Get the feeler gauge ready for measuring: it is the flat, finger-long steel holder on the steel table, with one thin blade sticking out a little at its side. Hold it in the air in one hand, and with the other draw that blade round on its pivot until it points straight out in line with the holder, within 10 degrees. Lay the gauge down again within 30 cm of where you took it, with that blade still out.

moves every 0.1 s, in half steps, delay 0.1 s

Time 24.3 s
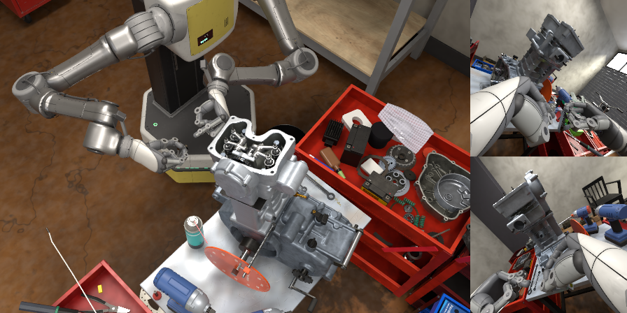C559 R466778426579538548552501414000t518540622i519562624m507547571r489545564e347781480 L474779438433530432430507571000t523452587i519450634m506453581r489457572e559802528

L470494480e496450470
L470488482e492448470
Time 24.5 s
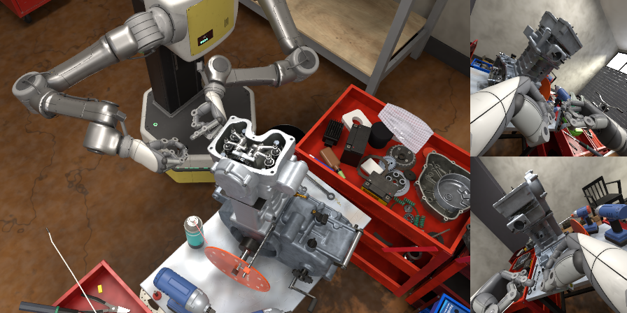C559 R465778425579537548552501414000t518540622i519562624m507547571r489545564e347781480 L470778435433530432430507571000t523452587i519450634m506453581r489457572e559797525

L474488488e492454474
L480492492e492464480
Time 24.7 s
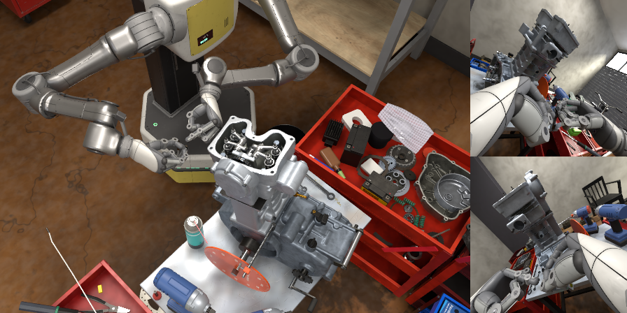C559 R465778425579537548552501414000t518540622i519562624m507547571r489545564e347781479 L467777434433530432430507571000t523452587i519450634m506453581r489457572e558792522

L486496498e498474488
L488502506e498480492
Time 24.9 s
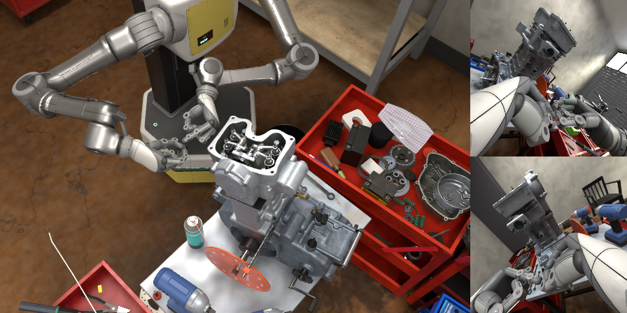C559 R466778426579538548552501414000t518540622i519562624m507547571r489545564e347781479 L466777433433530432430507571000t523452587i519450634m506453581r489457572e557789520

L484508512e496484492
L482510514e496484492
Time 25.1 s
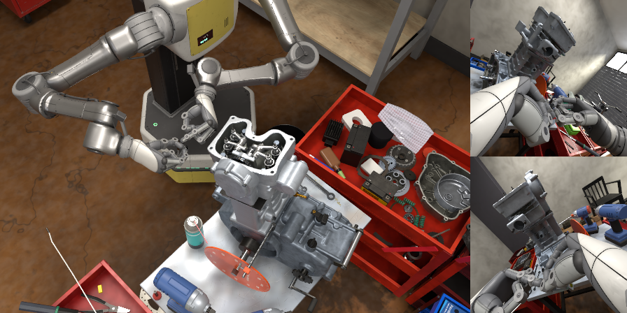C559 R466778426579538548552501414000t518540622i519562624m507547571r489545564e347781480 L464778434433530432430507571000t523452587i519449634m506453581r489457572e557787520

L474516514e490480488
L468520514e486470484
